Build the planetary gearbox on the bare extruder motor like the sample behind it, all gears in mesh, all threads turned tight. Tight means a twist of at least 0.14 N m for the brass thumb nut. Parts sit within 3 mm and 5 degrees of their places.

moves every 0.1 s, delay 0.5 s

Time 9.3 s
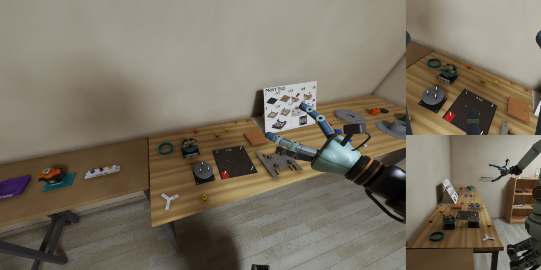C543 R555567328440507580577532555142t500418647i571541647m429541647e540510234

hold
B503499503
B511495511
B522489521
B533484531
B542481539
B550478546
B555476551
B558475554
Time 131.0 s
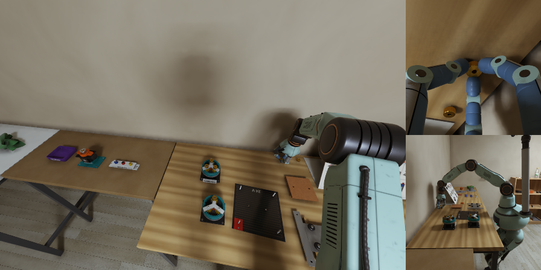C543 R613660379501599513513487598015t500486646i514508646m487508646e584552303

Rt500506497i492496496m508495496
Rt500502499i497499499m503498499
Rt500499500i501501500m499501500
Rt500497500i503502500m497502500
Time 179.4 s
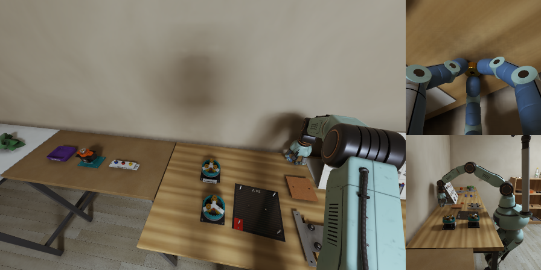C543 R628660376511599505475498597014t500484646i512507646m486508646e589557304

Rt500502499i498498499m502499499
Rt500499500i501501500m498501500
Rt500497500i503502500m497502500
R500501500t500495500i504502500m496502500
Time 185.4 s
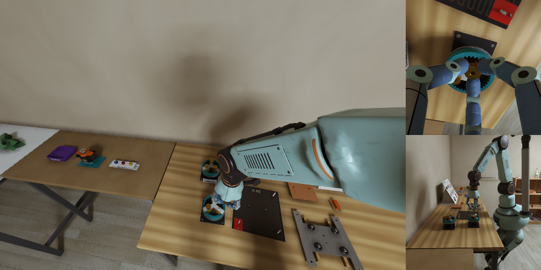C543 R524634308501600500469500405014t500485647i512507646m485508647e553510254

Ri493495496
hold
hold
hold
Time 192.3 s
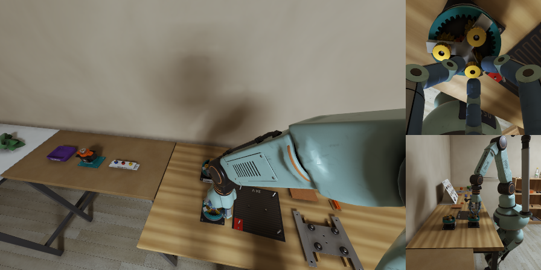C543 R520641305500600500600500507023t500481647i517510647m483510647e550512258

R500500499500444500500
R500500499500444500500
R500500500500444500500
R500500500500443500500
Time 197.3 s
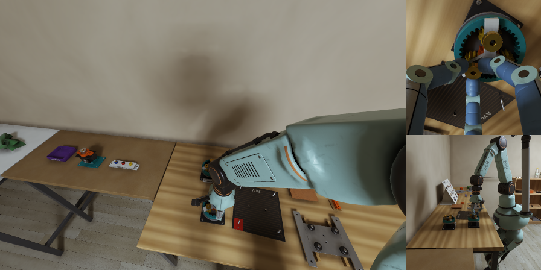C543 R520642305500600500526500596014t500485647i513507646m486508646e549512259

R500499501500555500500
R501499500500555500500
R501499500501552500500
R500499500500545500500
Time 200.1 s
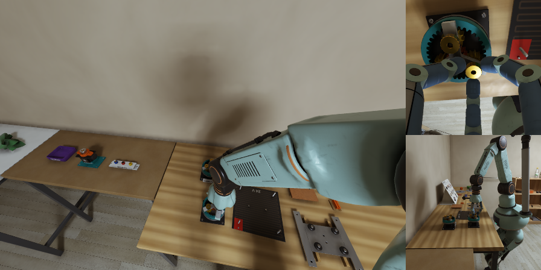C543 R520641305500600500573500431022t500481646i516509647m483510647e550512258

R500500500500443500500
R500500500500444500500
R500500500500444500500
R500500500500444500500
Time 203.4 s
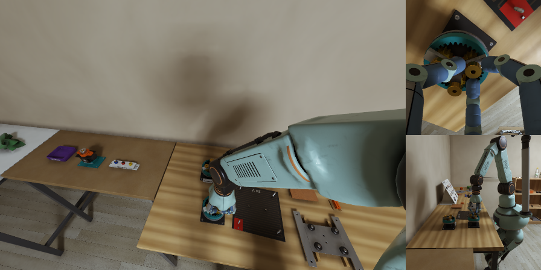C543 R520641305500600500500500400023t500481646i517510646m483510647e550512258

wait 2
R500500500500501500500t500504501i496498500m505498500
R500500500500502500500
R500500500500505500500t500504500i496498500m505498500
R500500500500509500500t500501499i499500499m501499499
R500500500500517500500t500505498i494497497m506496497
R500500500500526500500t500509496i489494494m511493494
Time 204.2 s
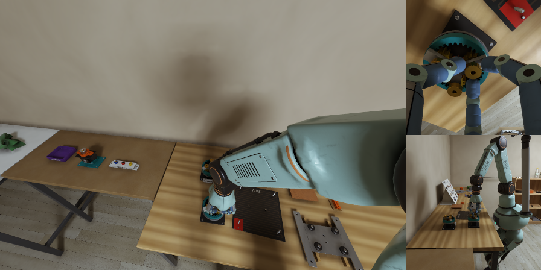C543 R520641305500600500499500400023t500481646i517510646m483509647e550512258

R500500500500539500500t500512494i486492492m514491491
R500500500500550500500m513491492
R500500500500553500500t500511495i487493493
R500500500500554500500
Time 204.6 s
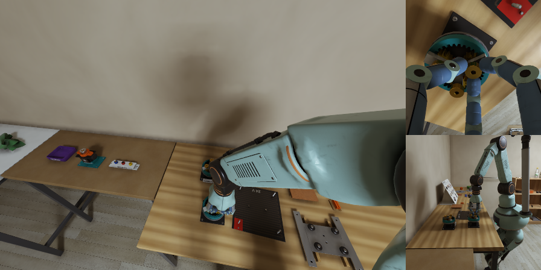C543 R520641305500600500488500401018t500483647i515508647m486509647e550512258

R500500500500555500500
R499499500500555500500
R499499500500554500500
R500500500500555500500
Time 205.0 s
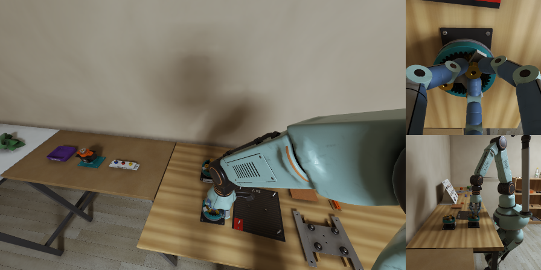C543 R520642305500600500432500426015t500485646i514507646m487508646e550512258

R500500500500555500500
R499499500500555500500m511490493
R499499500500555501500
R500500500500554501500
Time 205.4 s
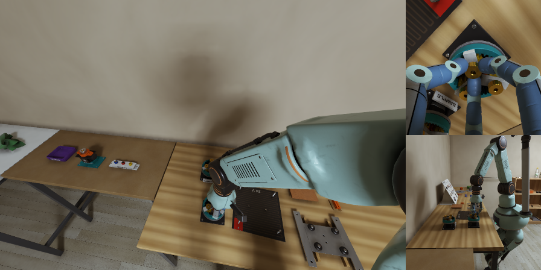C543 R520642305500600500400500499015t500484647i514507646m487508646e549512258

R500500500500555500500
R500499500500554500500
R500499500500555500500
R500500500500554500500
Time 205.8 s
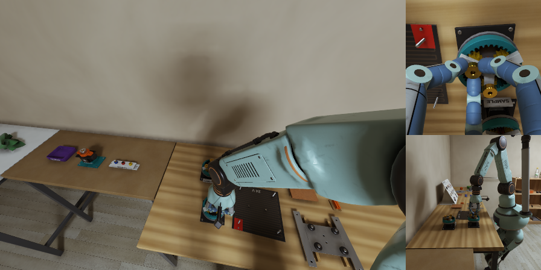C543 R520642305500600500432500573015t500484647i513507646m487508646e549512259

R500500500500554500500
R500499500500555500500
R500499500500555500500
R500500500501555500500
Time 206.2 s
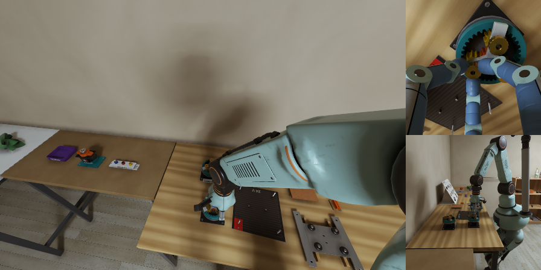C543 R520642305500600500507500600015t500484647i513507646m487508646e550512259

R500500500501554500500
R500499500500554500500
R500499500500555500500
R500500500500554500500
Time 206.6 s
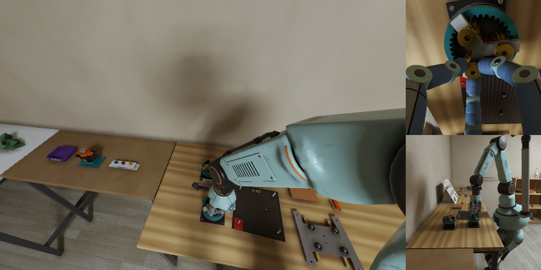C543 R520642305500600500578500563015t500484647i513507646m487508646e549512259

R500499500500545500500
R500499500500534500500
R500500500500518500500
R500499500500506500500
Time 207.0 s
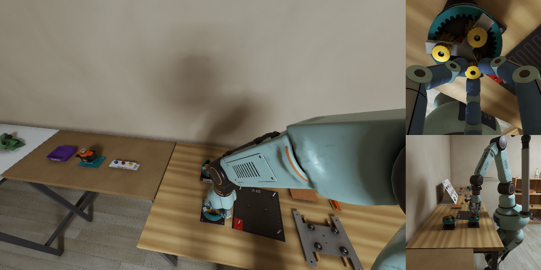C543 R520642305500600500599500486015t500484647i513507646m487508646e550512259

hold
hold
Rt500509496i491495496m509492495
Rt500503499i497498499m503497499
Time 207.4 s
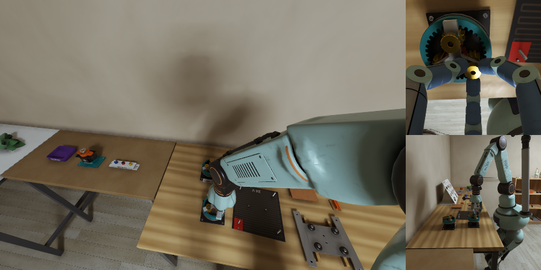C543 R520642305500600500574500433015t500484647i513507646m487508646e550512259

Rt500499500i501500500m499501500
Rt500497500i503501500m497502500
Ri502501499
hold
Rt500499500
Ri501501501
R500500500500499500500
R500499500500491500500
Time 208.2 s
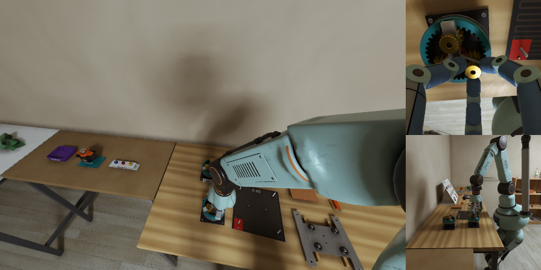C543 R520641305500600500573500431020t500482647i515508647m485509647e550512258

R500498500500480500500
R500498500500465500500
R500499501500453500500
R500500501500448500500
R500500500500446500500
R500500500500445500500
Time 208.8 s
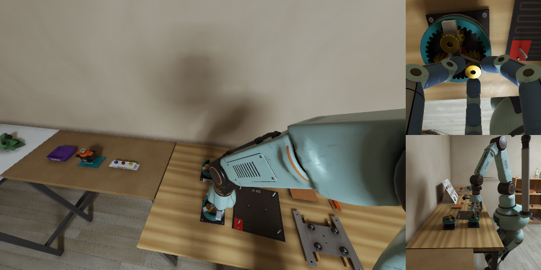C543 R520641305500600500576500435023t500481647i517510647m483510647e550512258

R499500500500445500500
R499500500500446500500
R500500500500446500500
R500500500500446500500
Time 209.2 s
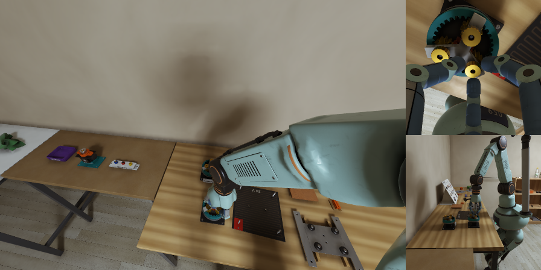C543 R520641305500600500600500494023t500481647i517510647m483510647e550512258

R500500500500446500500
R500500499500446500500
R500500499500446500500
R500500500500445500500
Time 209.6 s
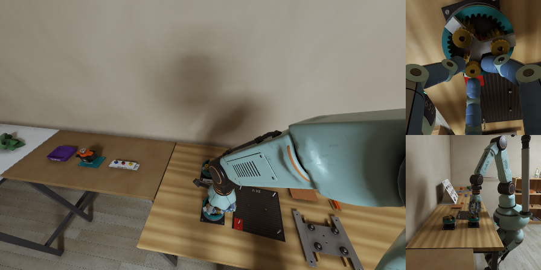C543 R520641305500600500573500569023t500481647i517510647m483510647e550512258

R500500500500445499500
R500500500500446499500
R500500500500446500500
R500500500500445500500
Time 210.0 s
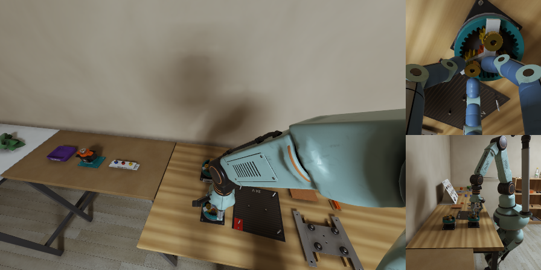C543 R520641305500600500500500600023t500481647i517510647m483510647e550512258

R500500500500446500500
R500500500500446500500
R500500500500448500500
R500501500500458500500
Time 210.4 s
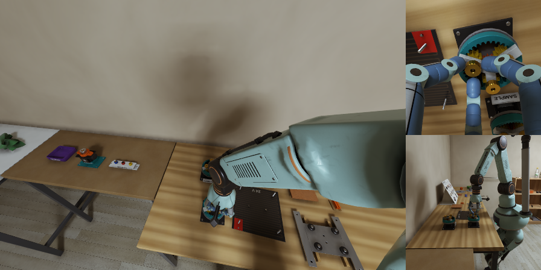C543 R520641305500600500427500568023t500481647i517510647m483510647e550512258

R500503500500471500500
R500503500500485499500
hold
hold
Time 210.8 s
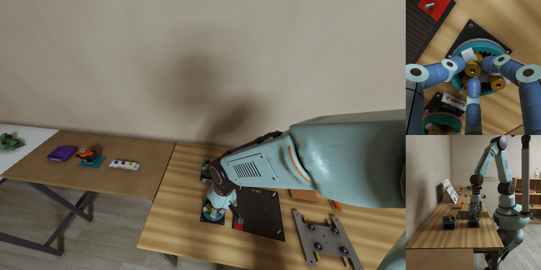C543 R520641305500600500400500493023t500481647i517510647m483510647e550512258

Rt500506500i495497500m505497500
R500500500500502501500
R500500500500506501500t500506500i495497500m505497500
R500500500500509500500t500503499i497499499m502499499
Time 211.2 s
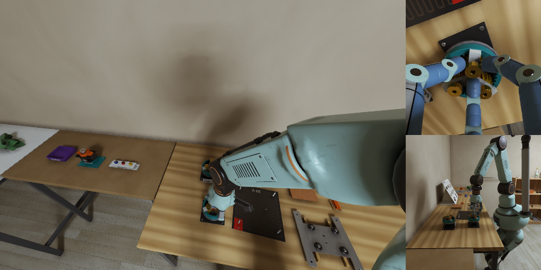C543 R520642305500600500414500449023t500481647i517510647m483510647e549512259

R500501500500516500500t500508496i491495495m508495495
R500501500500525500500t500513493i484491490m515491490
R500500500500537500500t500516492i481489488m518489489
R499500500500547500500t500515492m517489489
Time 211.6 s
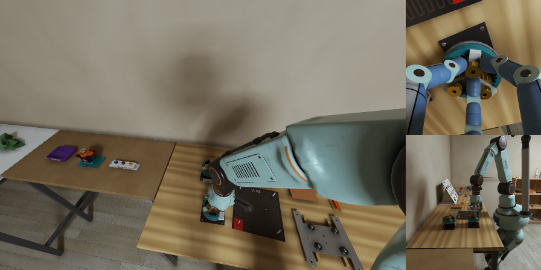C543 R520642305500600500413500450017t500483647i515508647m486508647e550512259

R499500500500552500500
R499500500500553500500
R499500500500553500500
R499500500500553500500
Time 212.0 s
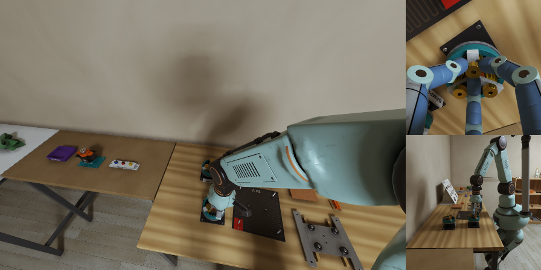C543 R520642305500600500404500473015t500485647i514508647m487508647e550512259

R499500500500552500500
R499500500500552501500
R499499500501552501500
R499499500501552500500
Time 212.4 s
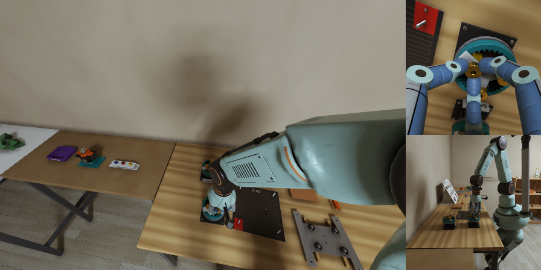C543 R520642305500600500411500545014t500485647i513508647m488508646e549512259

R499500501500551500500
R499500501500549500500
R499499501500547500500
R499499501500545501500i481492489m515486489
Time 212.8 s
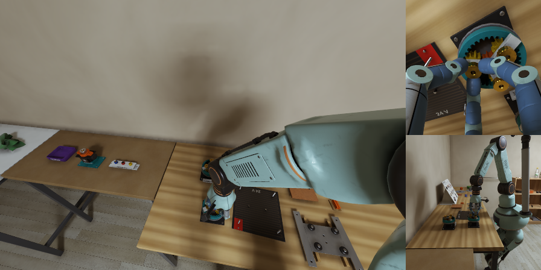C543 R520642305500600500469500595014t500485647i513508647m487508646e549512259

R500499501501542501500
R500499501501537500500i481494490m514484490
R500499501500531500500
R500499501500524500500
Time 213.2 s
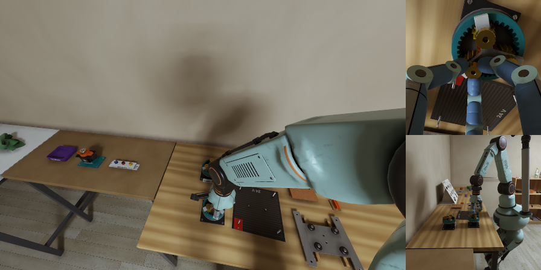C543 R520642305501600500543500590014t500485647i514506646m489509646e549512259

R500499501500514500500i480495489m513483489
hold
Ri480496489m512482489
hold
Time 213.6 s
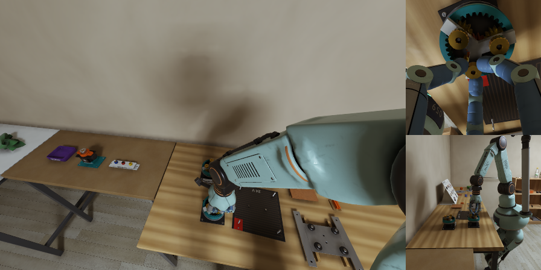C543 R520642305500600500588500548014t500485647i514505646m489510646e549512259

Rt500511495i486495493m512489493
Rt500504498i495499498m503495498
Rt500499500i501501500m499501500
Rt500497500i503502500m497501500
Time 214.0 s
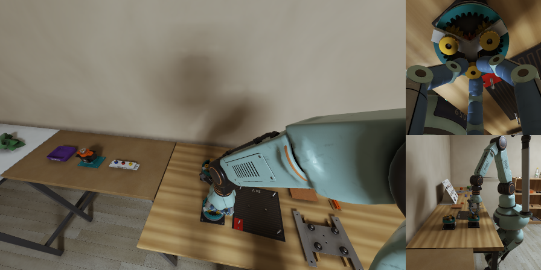C543 R520642305500600500596500527014t500485647i514505646m489510646e549512259

Rt500497500m497501500
hold
hold
Ri500501500m499500500
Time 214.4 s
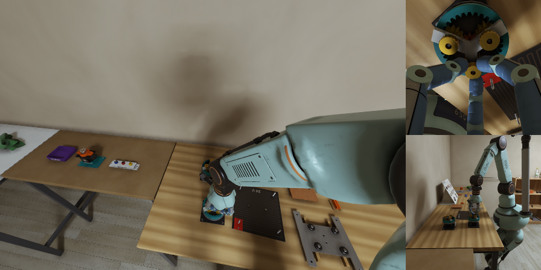C543 R520642305500600500596500527015t500484647i515505647m489511647e549512259

R500500500500499500500i500502500m498499500
R500499500500493500500i500503500m498498500
R500498500500484500500
R500498500500471500500
R499499500500460500500
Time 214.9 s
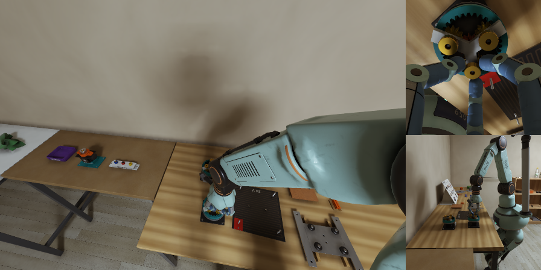C543 R520641305500600500596500527022t500481647i517506646m485512647e550512259

R499499499500455500500
R500500499500455500500
R500500500500455500500
R500500500500457500500
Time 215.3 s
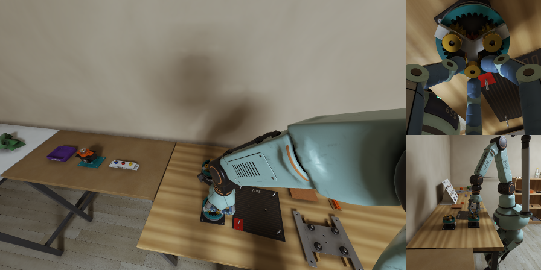C543 R520641305500600500590500543023t500481647i517509646m484510647e550512258

R500502500500465500500
R500503500500476500500
R500503500500488500500
R500501500500496500500
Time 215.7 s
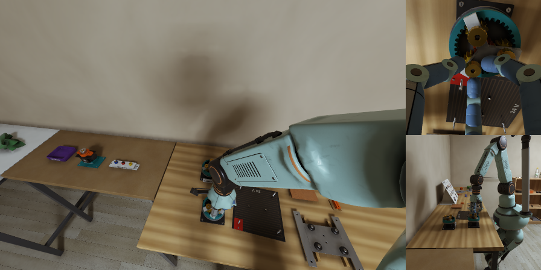C543 R520641305500600500544500590023t500481647i517509646m483510647e550512258

hold
R500500500
hold
hold
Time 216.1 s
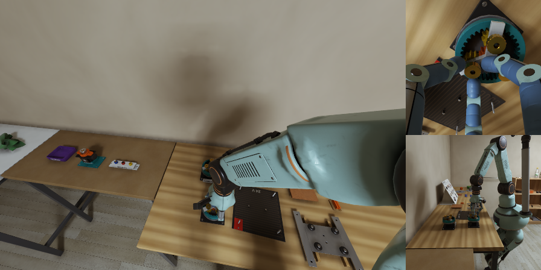C543 R520641305500600500500500600023t500481647i517509646m483510647e550512258

Rt500506500i496498500m505497500
hold
Rt500506499i496498500m505497499
Rt500500499i496498500m500499499
Rt500506497i495497497m506495496
Rt500514494i486492492m516490491
Rt500517492i483491490m520488489
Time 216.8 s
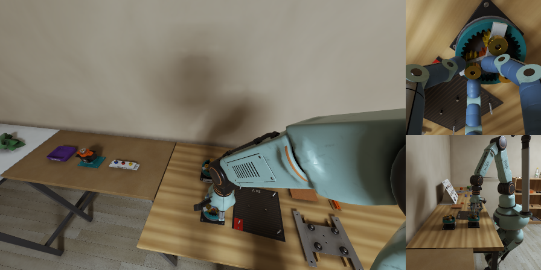C543 R520642305500600500499500600021t500482647i517509646m484510647e549512259

Ri484491490m519489489
R500500501500506500500
R500500501500516500500m518488489
R500500501500523500500t500517492i483491490
R500500501500525500500t500518490i480491487m520486486
R499500501500525500500t500520489i477491486m521484485
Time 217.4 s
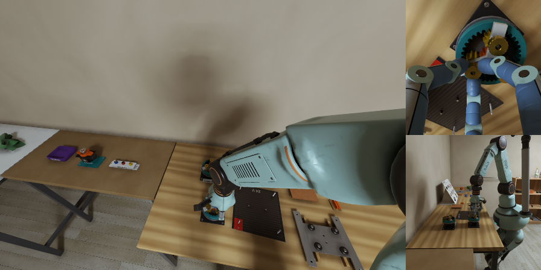C543 R520642305500600500499500600014t500485647i513507646m487509647e549512259

R499500501500523500500t500521489i475492485m521482484
R500499501500521500500t500521489m520480484
R500499501501518500500i475493485m519479484
R500499501501516500500
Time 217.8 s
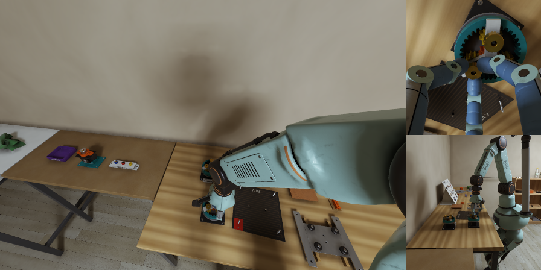C543 R520642305500600500518500598014t500485647i514505646m488509647e549512259

R500499501500514500500i475496485m517477484
R500499500500512500500i475498486m517475484
R501499500500510500500
R501499500500509500500i475500487m516473484
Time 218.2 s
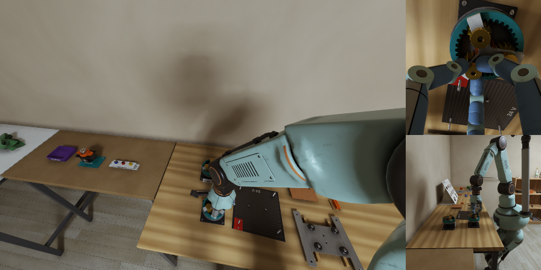C543 R520642305500600499550500586013t500486647i514503646m490512646e549512259

R501499500500508500500m515472484
R501499500500507500500
R501499500500506500500t501521488i475502487m514470483
R501499499500505500500
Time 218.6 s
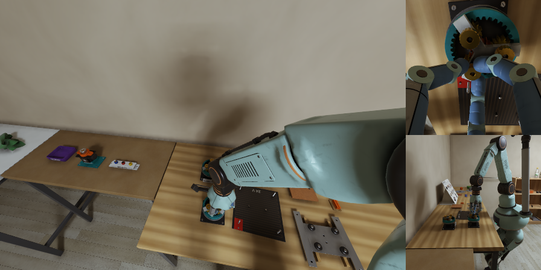C543 R519642305500600500567500574013t500486647i513501645m491513646e549512259

R501499499500504500500t501521488i475503487m514469482
hold
Rt501521488i475504488
hold
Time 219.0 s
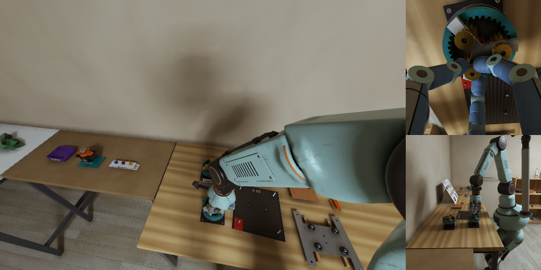C543 R520642305500600500576500566013t500486647i513501645m491513646e549512259

hold
Rt501511495i487501494m512486492
Rt500499500i500499500m501500500
Rt500498500i502501500m498501500
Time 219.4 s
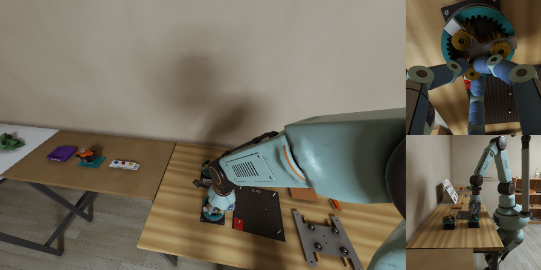C543 R520642305500600500579500562012t500485647i512502645m490512646e549512259

Rt500496500i503502500m496501500
Rt500495499i504505500m493500500
R500500500t500495499i504507500m493498500
Rt500498500i503507501m495498500
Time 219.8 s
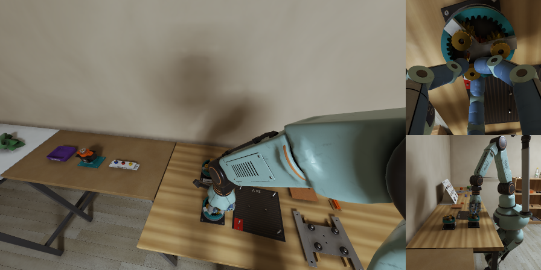C543 R519642305500600500579500562013t500485647i512503645m490512646e549512259

Ri501504501m498498500
Ri501503502m499498500
hold
Ri501502501
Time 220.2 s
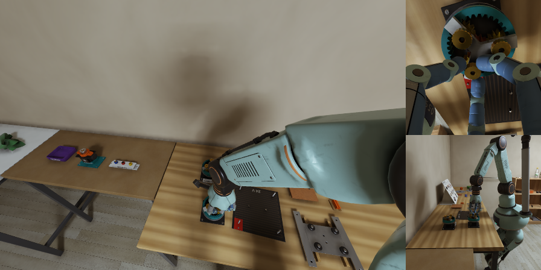C543 R520642305500600500579500561021t500481647i516504645m487514647e549512259

hold
Ri502502501
R500499500t500489500i513508501m490505500
R500495500t500483500i520512500m485508500
R500489500i522512499
R499484501i520509499m492505500
R499478500502500501500i515505499
R500473499505500503500i500498500
